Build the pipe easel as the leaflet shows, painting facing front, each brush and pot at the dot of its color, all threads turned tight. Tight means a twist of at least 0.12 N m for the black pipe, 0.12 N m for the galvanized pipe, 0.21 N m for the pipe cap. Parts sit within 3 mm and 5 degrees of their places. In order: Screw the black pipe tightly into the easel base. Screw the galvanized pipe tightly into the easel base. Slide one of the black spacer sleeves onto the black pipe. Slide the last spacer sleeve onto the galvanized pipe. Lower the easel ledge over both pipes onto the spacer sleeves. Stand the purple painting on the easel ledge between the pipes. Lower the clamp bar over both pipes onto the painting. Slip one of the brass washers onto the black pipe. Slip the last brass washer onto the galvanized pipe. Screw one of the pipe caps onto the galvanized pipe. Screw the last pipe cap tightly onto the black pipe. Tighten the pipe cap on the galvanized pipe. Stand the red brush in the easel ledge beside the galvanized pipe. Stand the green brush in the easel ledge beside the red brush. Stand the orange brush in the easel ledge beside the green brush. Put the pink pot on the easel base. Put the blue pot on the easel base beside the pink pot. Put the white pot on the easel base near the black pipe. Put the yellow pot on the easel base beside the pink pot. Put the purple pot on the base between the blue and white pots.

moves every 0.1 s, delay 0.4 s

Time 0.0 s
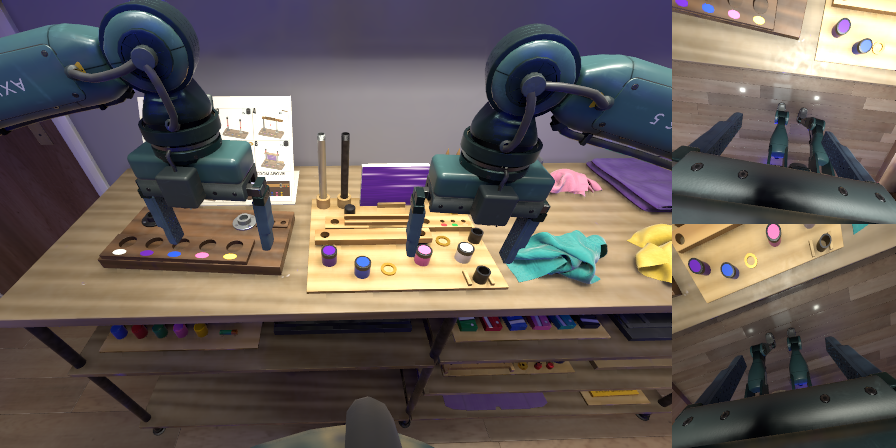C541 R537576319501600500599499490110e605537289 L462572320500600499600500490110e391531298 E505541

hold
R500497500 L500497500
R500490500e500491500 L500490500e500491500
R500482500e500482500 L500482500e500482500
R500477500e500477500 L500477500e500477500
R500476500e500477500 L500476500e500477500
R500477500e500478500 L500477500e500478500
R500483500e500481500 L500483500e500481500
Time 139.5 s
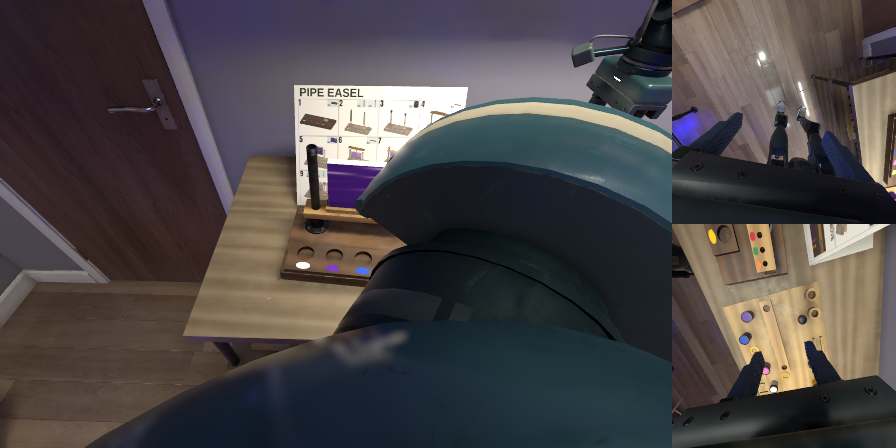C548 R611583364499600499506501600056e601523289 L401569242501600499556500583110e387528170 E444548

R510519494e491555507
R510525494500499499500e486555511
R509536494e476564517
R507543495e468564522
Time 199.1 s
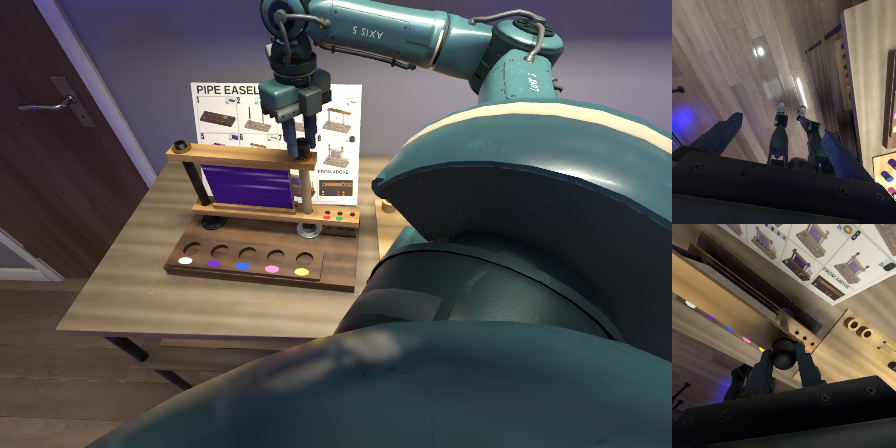C548 R481586370500600500580500560031e555542353 L401569242501600499556500583110e387527170 E444548

R500501500500553500500
R500501500500554500500
R500501500500554500500
R500501500500554500500
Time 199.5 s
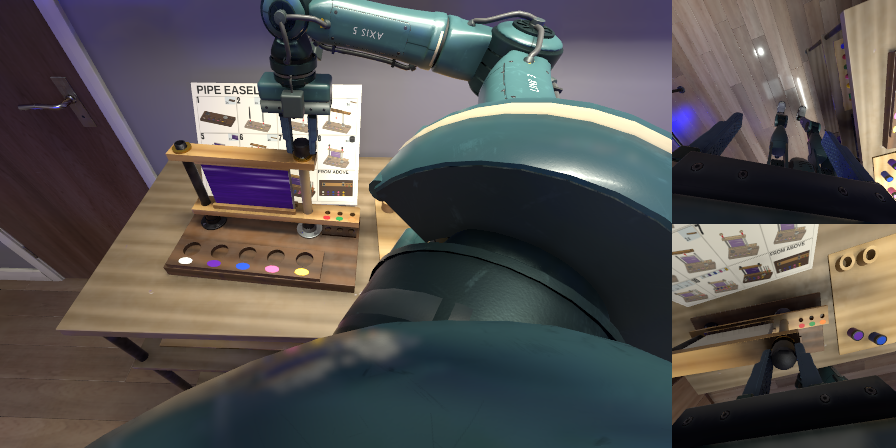C548 R481586370499600500598501483031e555542353 L401569242501600499556500583110e387527170 E444548

R500501500500553500500e501498500
R500501500500554500500
R500501500500554500500
R500501500500554500500
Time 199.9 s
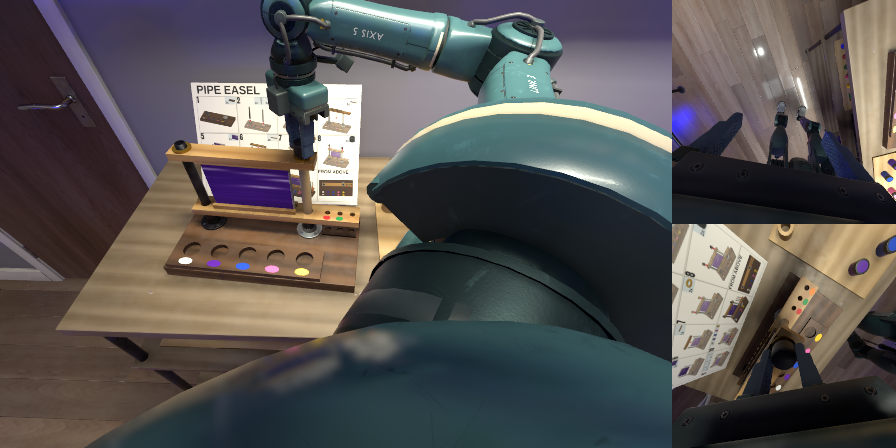C548 R481586370499600500554501416031e555543353 L401569242501600499556500583110e387527170 E444548

R500501500500554500500
R500501500500554500500
R500501500500554500500
R501501500500554500500
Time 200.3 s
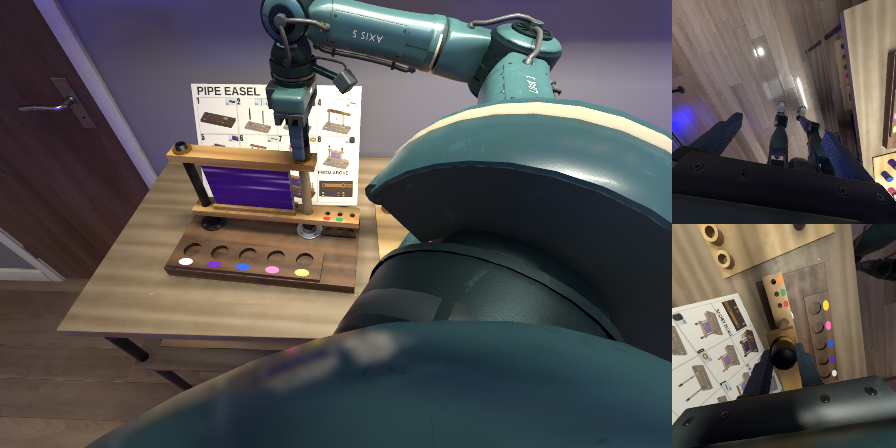C548 R481586370499600501476501403031e555543353 L401570242500600499556500583110e387527170 E444548

R501501500500554500500e501497500 Le500501500
R500501500500554500500
R500501500500553500500
R500501500500554500500
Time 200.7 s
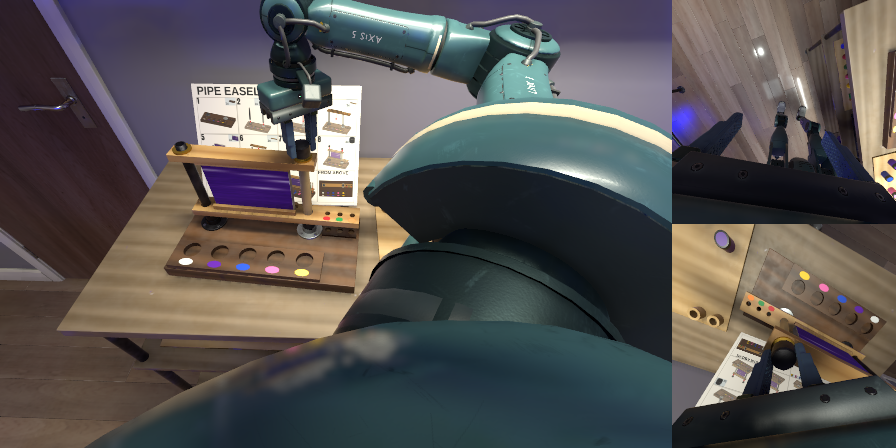C548 R481587370500600501412500452031e555543353 L401570242501600499556500583110e387527170 E444548

R500501500500554500500
R500501500500555500500
R500501500500555500500
R500501499500554500500
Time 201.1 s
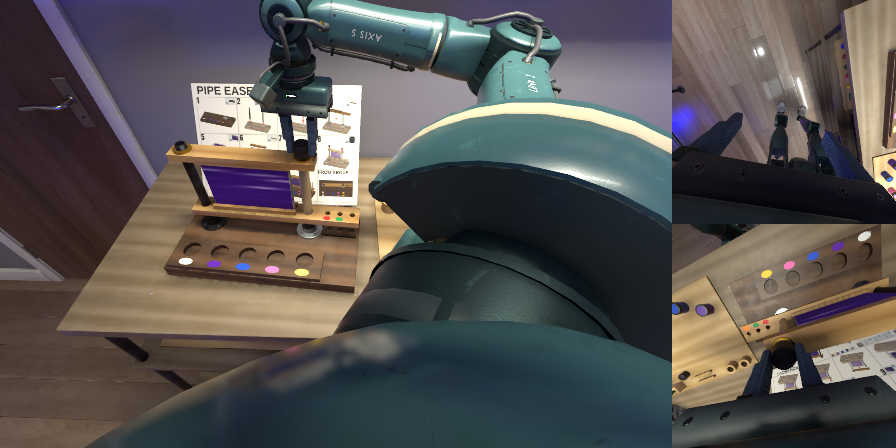C548 R481586370500600501405500531031e555542353 L401570242501600499556500583110e387527170 E444548

R500501499500550500500
R500501500500530500500
R500501500500511500500
hold
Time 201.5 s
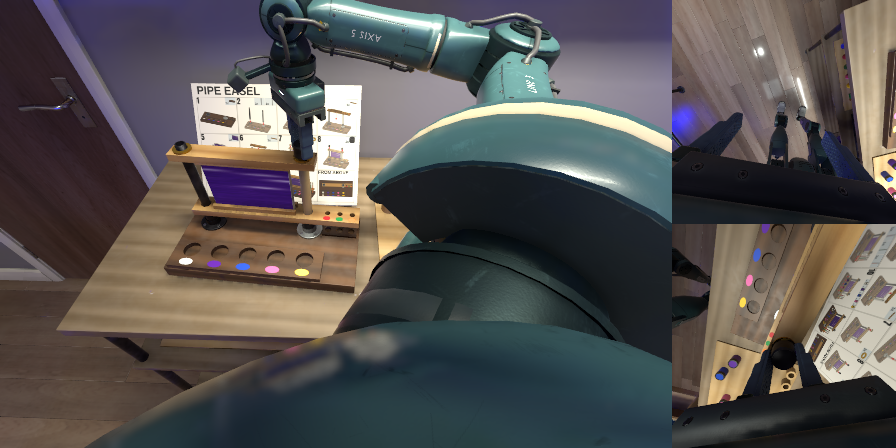C548 R481586370501600500459500591031e554543353 L401570242501600499556500583110e387527170 E444548

hold
R500500500500500500500
hold
hold
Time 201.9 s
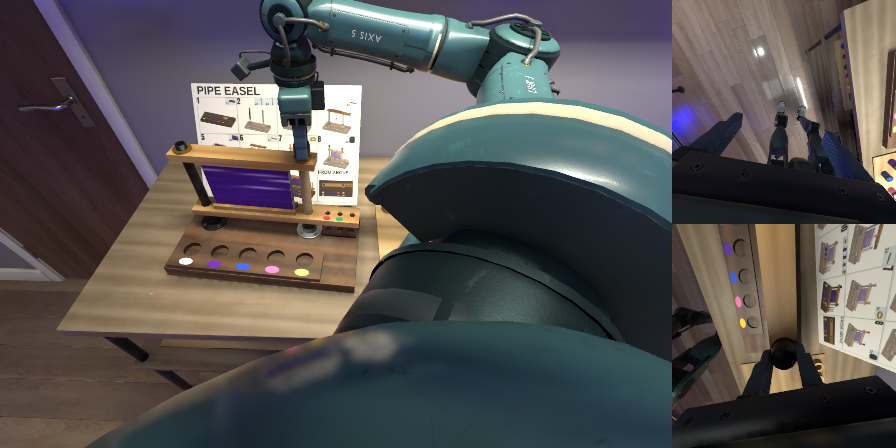C548 R482586370501600500496500600031e555543353 L401570242501600499556500583110e387527170 E444548

hold
R500500500500500500511
hold
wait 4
R500501500500476500500
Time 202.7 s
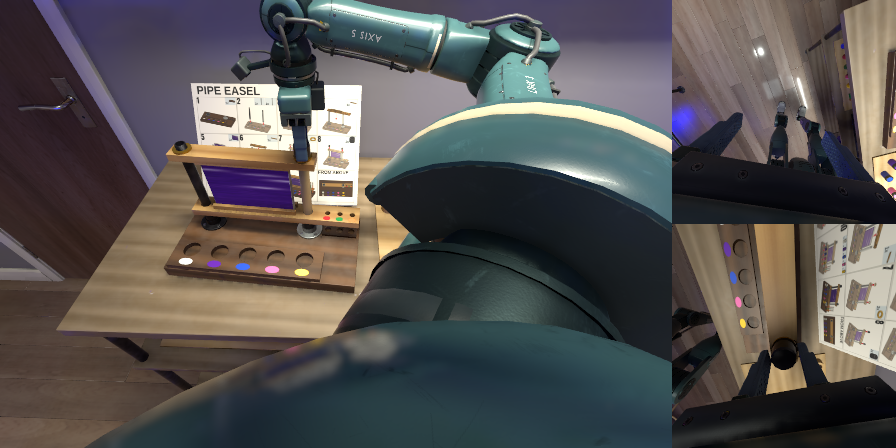C548 R482586370501600500496500600042e555543353 L401570242501600499556500583110e387527170 E444548

R500501500500453500500
R499501500500445500500
R499500500500445500500
R500500501500445500500
R500500501500445500500
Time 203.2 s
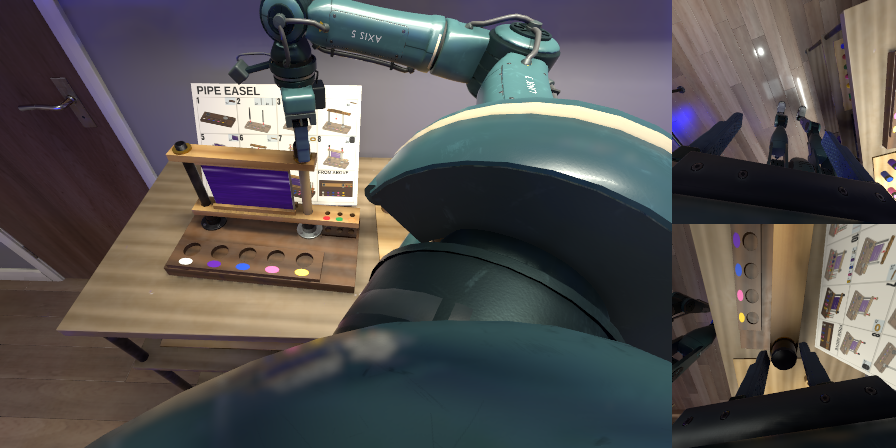C548 R482587370501600500471500596042e555543353 L401570242501600499556500583110e387527170 E444548

R500500500500445500500
R500500500500446501500
R500500500500445501500
R499500500501445500500
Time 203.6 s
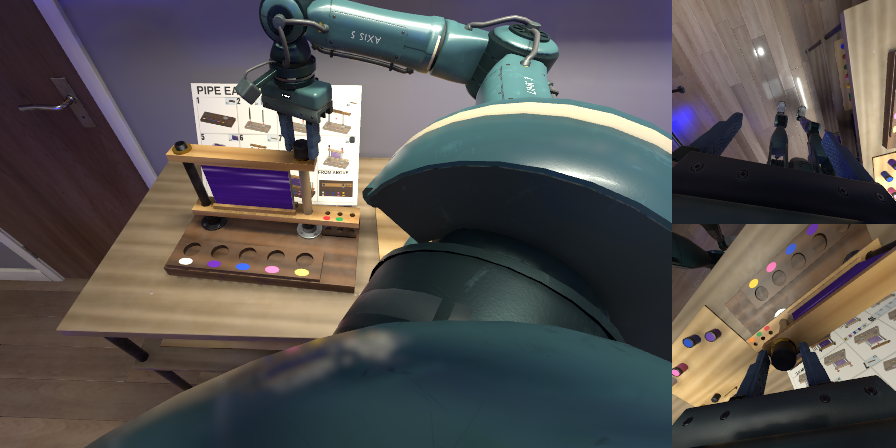C548 R481587370500600501410500543042e554543353 L401570242501600499556500583110e387527170 E444548

R499500500501445500500
R500500499500445500500e501498501
R500500499500445500500
R500500500500445500500
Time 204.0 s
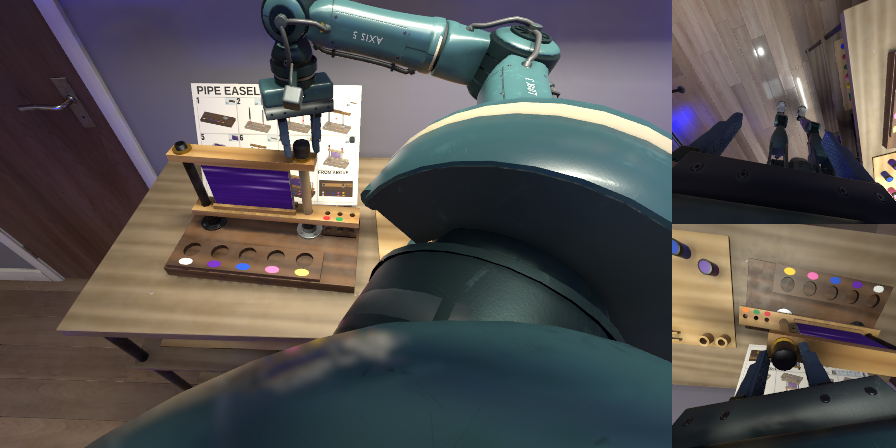C548 R481587370499600501408500462042e555544353 L401570242501600499556500583110e387527170 E444548

R500501500500445500500
R500500500500445500500
R500499500500446500500
R500500500500446500500
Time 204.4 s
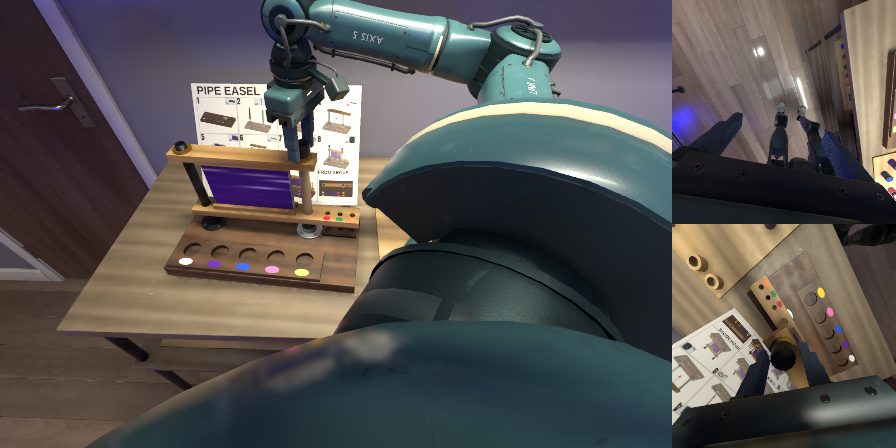C548 R481587370499600501467500406042e555543353 L401570242500600499556500583110e387527170 E444548

R500501500500444500500
R500500500500445500500e501497500
R501499499500445501500
R501500499500446501500
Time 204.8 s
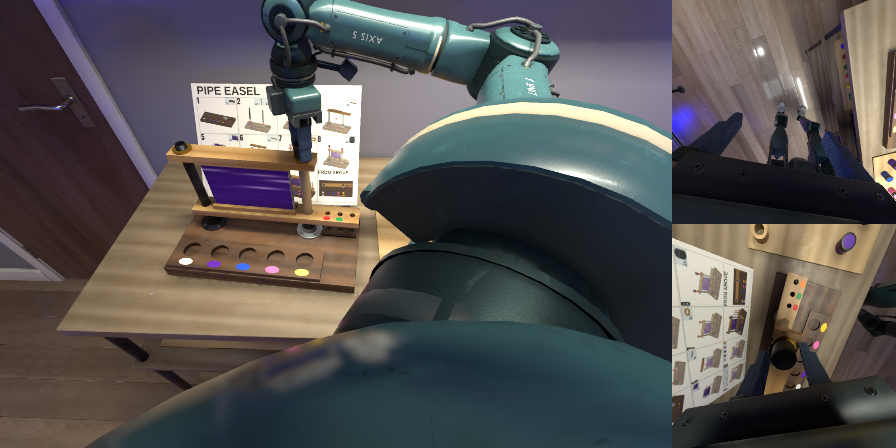C548 R481587370499600500548500412042e555544353 L401570242501600499556500583110e387527170 E444548

R500501500501445500500
R500500501501445500500
R500500500500445500500
R501500500500445500500
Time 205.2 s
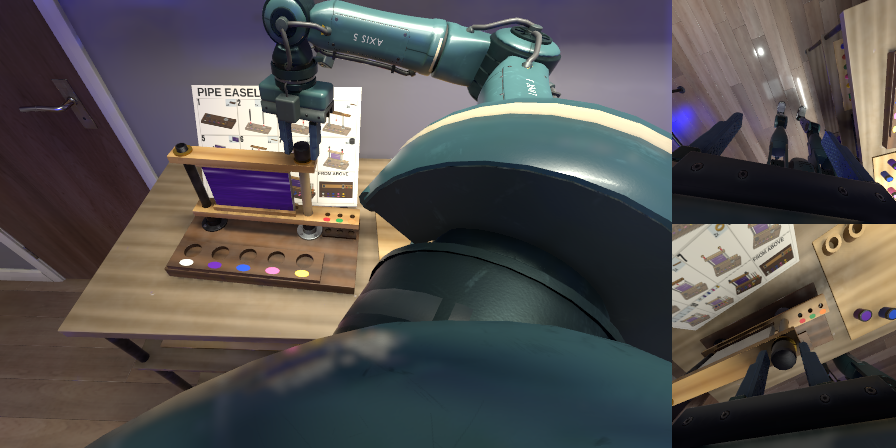C548 R481588369499600499597501477042e555544353 L401571242501600499556500583110e387528170 E444548

R500500500500444500500
R500500500501448500500
R500500500501469500500
R500500500500489500500
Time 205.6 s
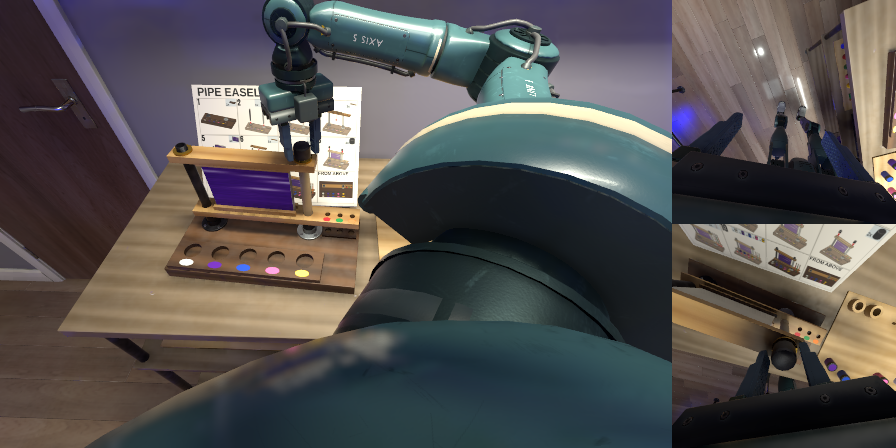C548 R481588369499600499583501556042e555544353 L401570242501600499556500583110e387528170 E444548

hold
hold
R500500500500500499460
R500500500500500499460
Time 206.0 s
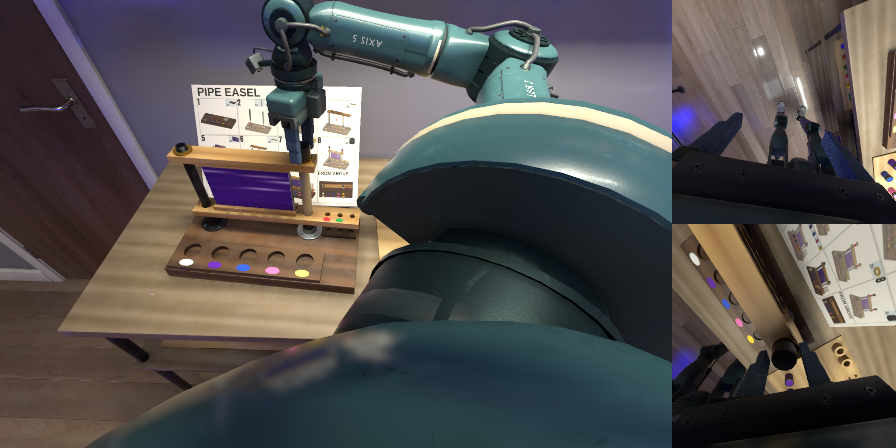C548 R481588369500600500536500593042e555545353 L401570242501600499556500583110e387528170 E444548

R500500500500500500461
hold
hold
hold
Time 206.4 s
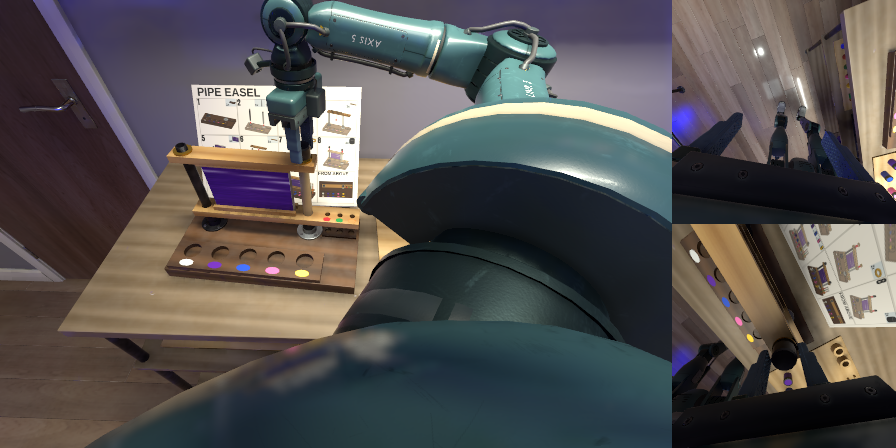C548 R481588369500600499536500593034e554545353 L401570242501600499556500583110e387528170 E444548

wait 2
R500500500500523500500
R500500500500547500500
R500501500500554500500
R500501500500555500500
R500501500500555500500
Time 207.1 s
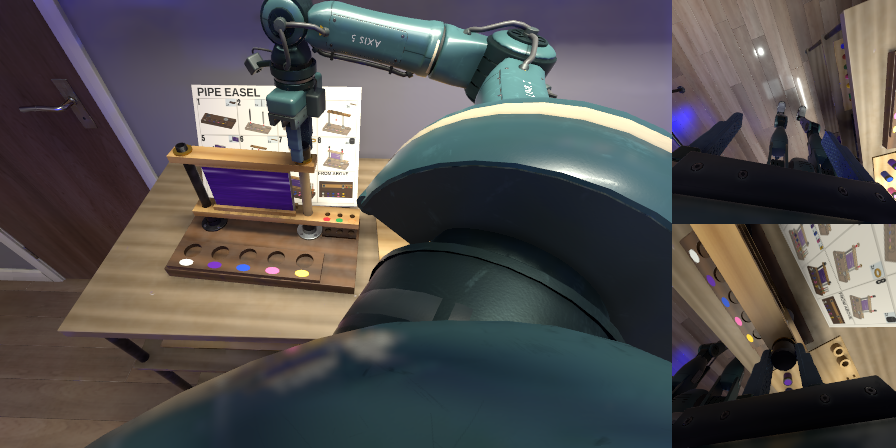C548 R481588369500600499536500593031e554545353 L401570242501600499556500583110e387528170 E444548

R500501500500555500500
R500501500500556500500
R499501500500555500500
R499501500499554500500
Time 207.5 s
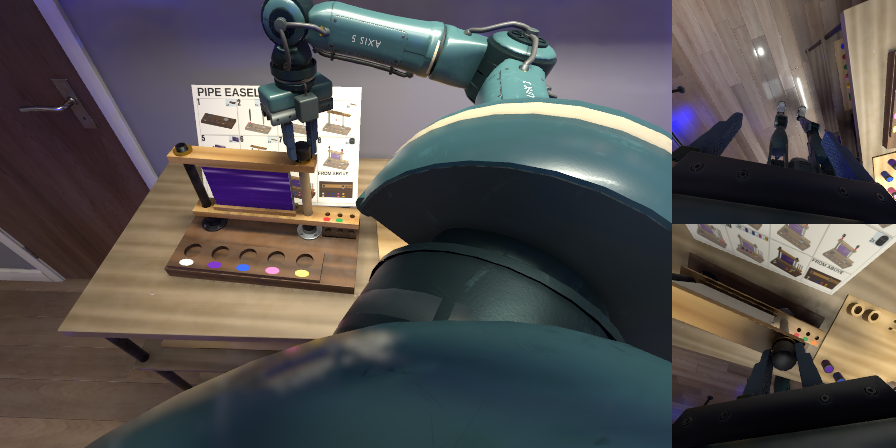C548 R481588370500600499591501542031e555545353 L401570242501600499556500583110e387528170 E444548

R500501500499555500500
R500501500500555500500
R500501500500555500500
R500501500499555500500
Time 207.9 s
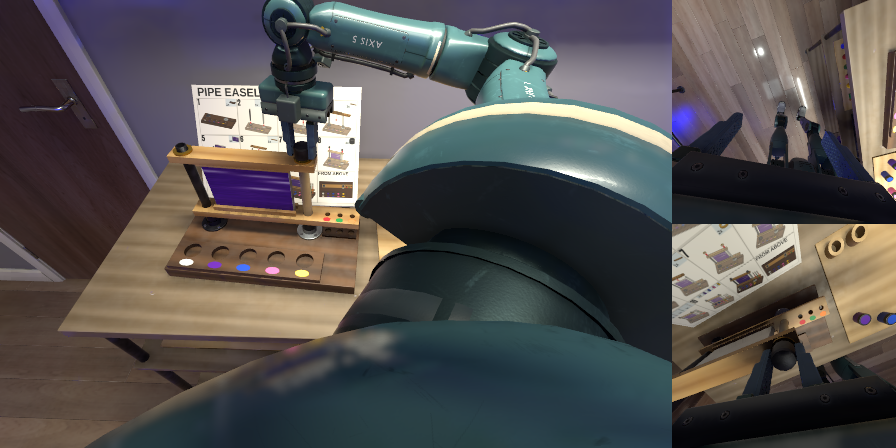C548 R481588370499600500592501461031e555545353 L401570242501600499556500583110e387528170 E444548

R500501500499555500500e500497501
R500501500500556500500
R500501500500556500500
R500501500499555500500
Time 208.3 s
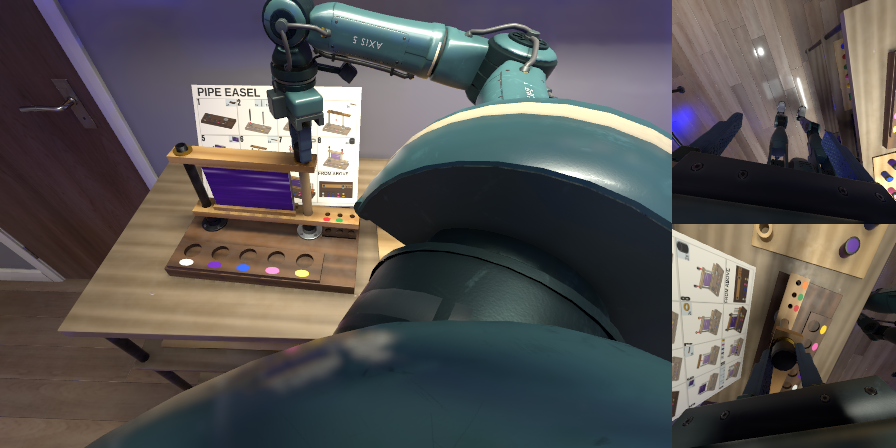C548 R481588370499600500533501406031e555546353 L401570242501600499556500583110e387528170 E444548

R500501500499554500500
R500501500499555500500
R500501500499555500500
R500501500499555500500
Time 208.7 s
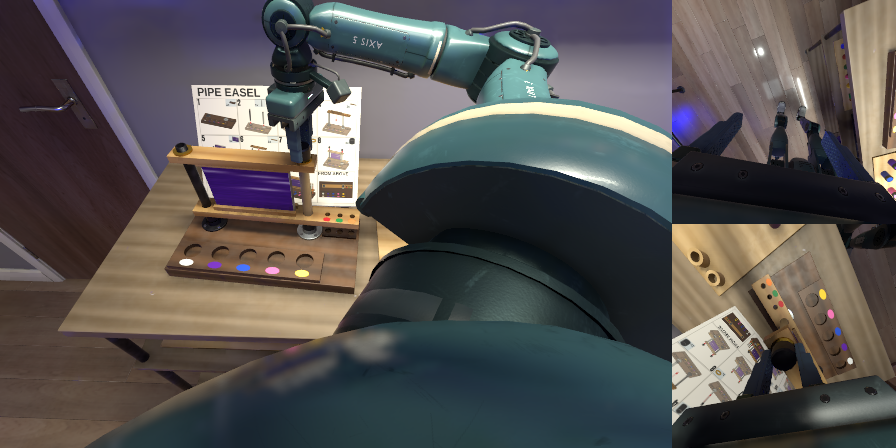C548 R481588370499600501451500413031e555545353 L401570242501600499556500583110e387528170 E444548

R500501500499555500500
R500501500500555500500
R500501500500555500500
R500501500499555500500
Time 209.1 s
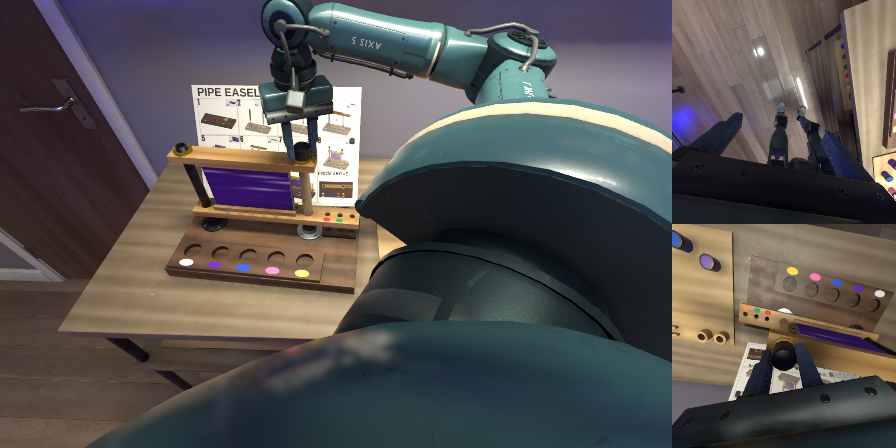C548 R481588370500600501403500478031e555545353 L401571242501600499556500583110e387528170 E444548

R500501500499555500500e501496501
R500501499500555500500
R500501499500551500500
R500501500499532500500
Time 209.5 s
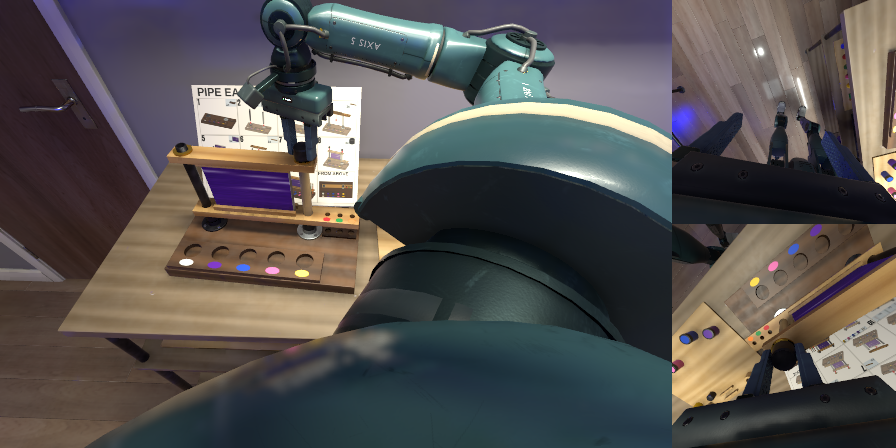C548 R481588370500600501418500557031e554546353 L401570242501600499556500583110e387528170 E444548

R500500500499511500500
hold
hold
R500500500500500500511
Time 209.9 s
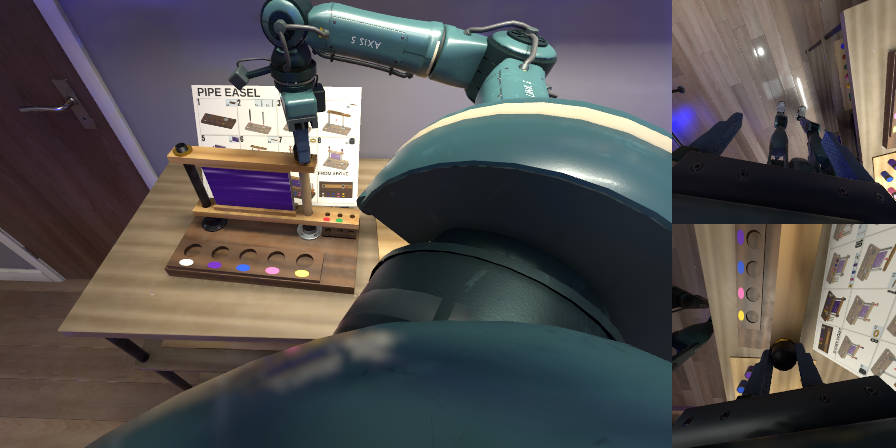C548 R481588370500600500485500599031e555545353 L401571242501600499556500583110e387528170 E444548

hold
hold
hold
hold
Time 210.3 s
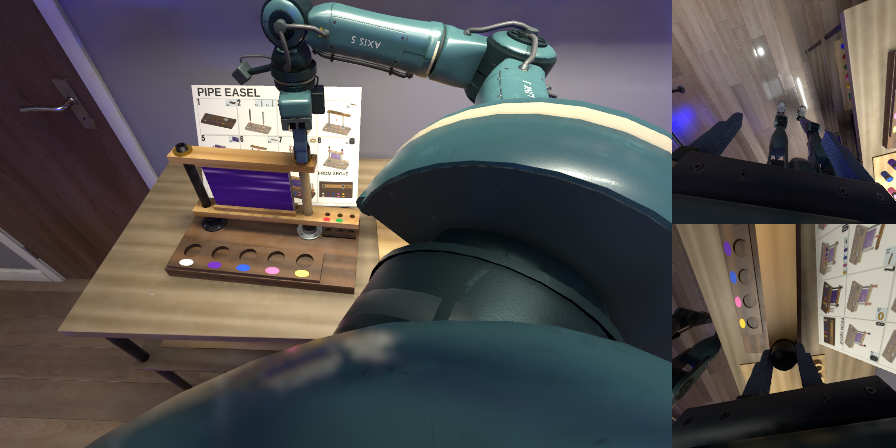C548 R481588370500600500495500600031e555545353 L401571242501600499556500583110e387528170 E444548

hold
R500500500500477500500
R500500500500454500500
R500500500500446500500
R500500500500445500500
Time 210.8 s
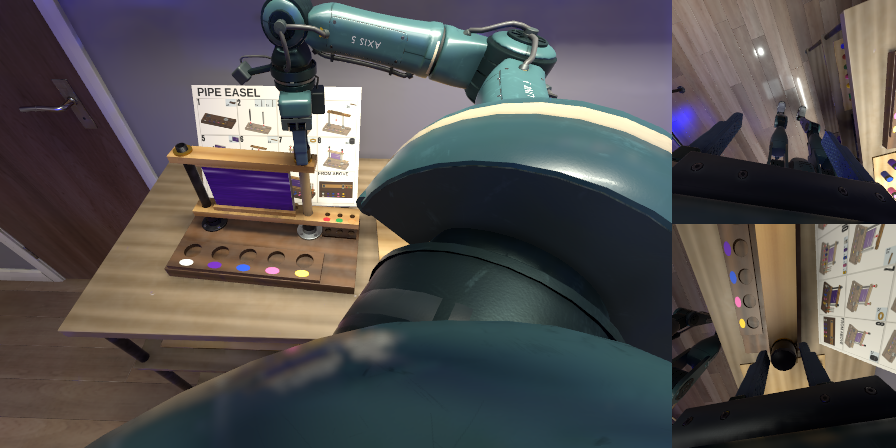C548 R481588370500600500495500600042e555545353 L401571242501600499556500583110e387528170 E444548

R499500500500445500500
R499501500500445500500
R500501500500445501500
R500500500500445501500
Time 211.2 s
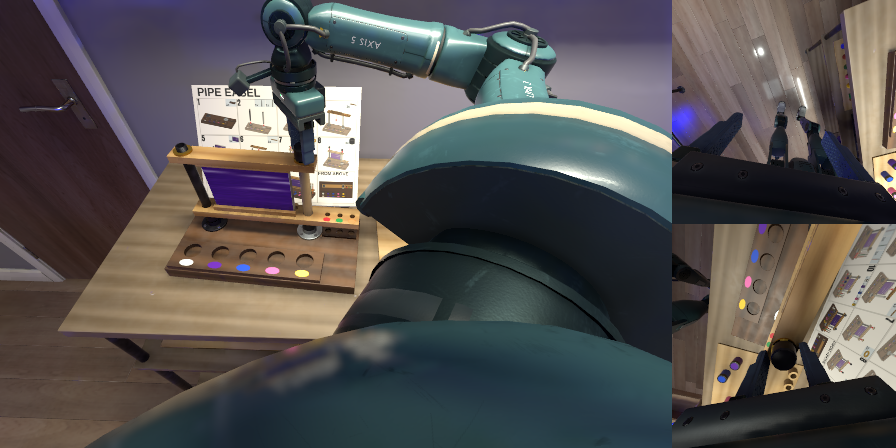C548 R481588370500600500444500583042e555545353 L401571242501600499556500583110e387528170 E444548

R500499500501444500500
R500500500501444500500
R500500500500446500500
R500500500500445500500
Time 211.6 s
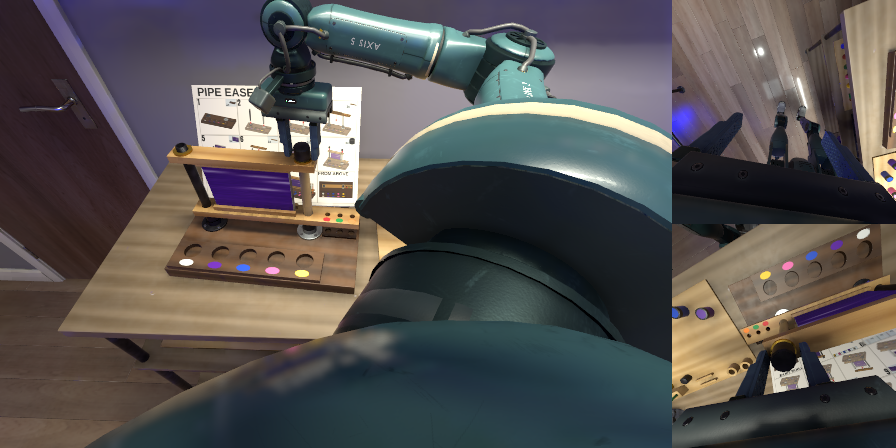C548 R481589370500600500401500514042e555545353 L401571242501600499556500583110e387528170 E444548

R499500500500445500500
R499500500500445500500e501497501
R500500500500446501500
R500500500500445501500
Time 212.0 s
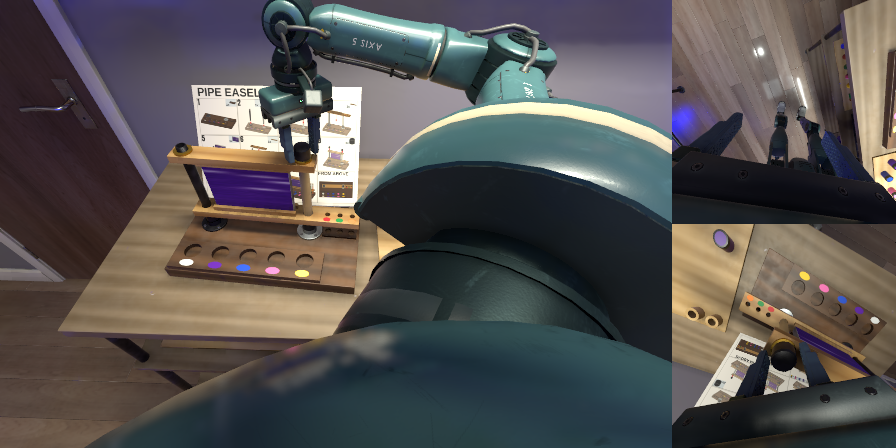C548 R481588370499600501424500435042e555546353 L401571242501600499556500583110e387528170 E444548

R500500499500446500500
R500500500501445500500
R500500500500444500500
R501500500500444500500
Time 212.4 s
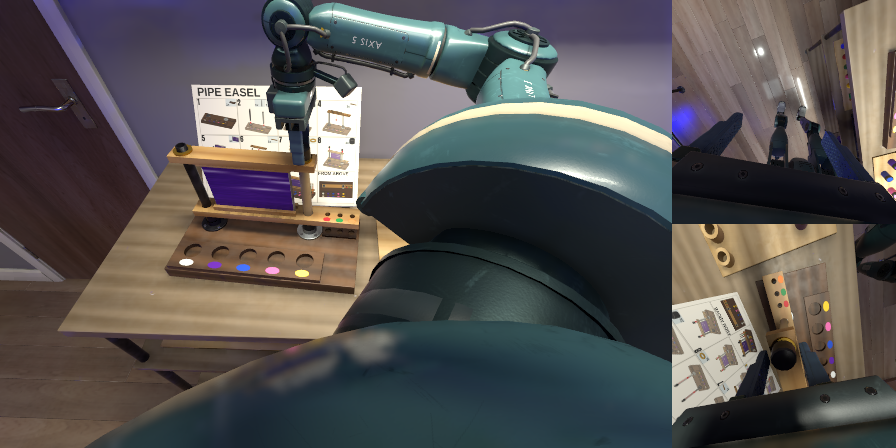C548 R481588370499600500498500400042e555545353 L401571242501600499556500583110e387528170 E444548

R501500499500445500500
R500500499500446500500
R500500500500446500500
R501500501500445500500
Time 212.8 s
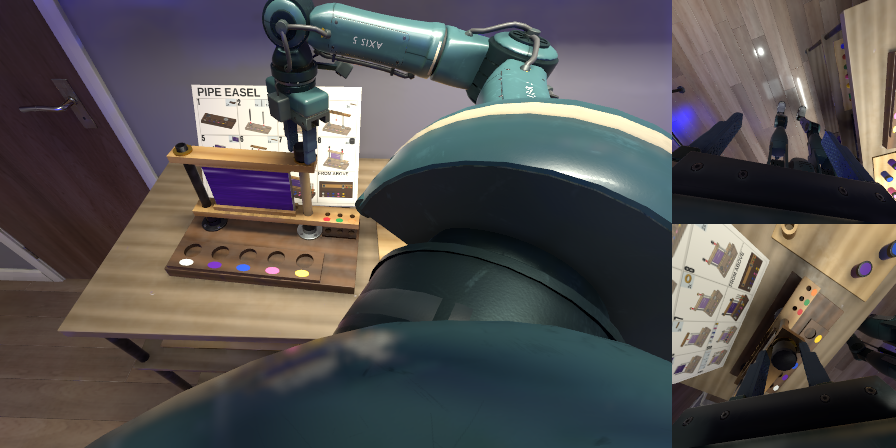C548 R481588370499600499573501431042e555545353 L401570242501600499556500583110e387528170 E444548

R501500500500445500500
R500500500500445501500
R500500500500445501500e501496501
R500500500501449500500
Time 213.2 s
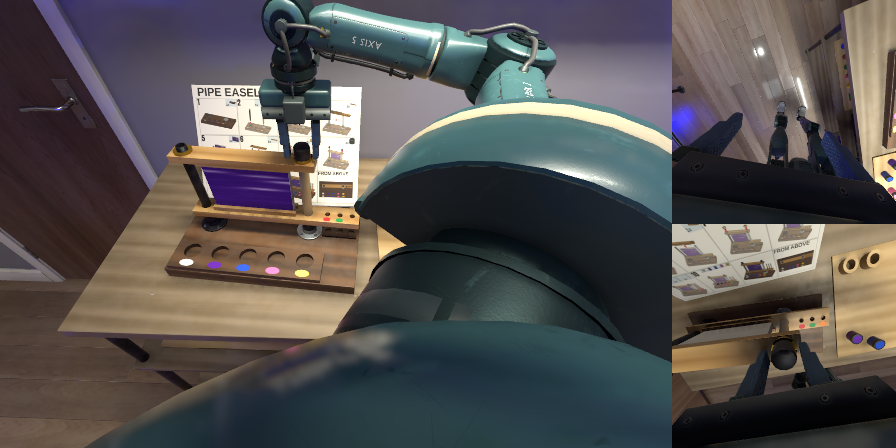C548 R481588369499600499600501508042e555545353 L401570242501600499556500583110e387528170 E444548

R500500500501468500500
hold
hold
R500500500500500500500
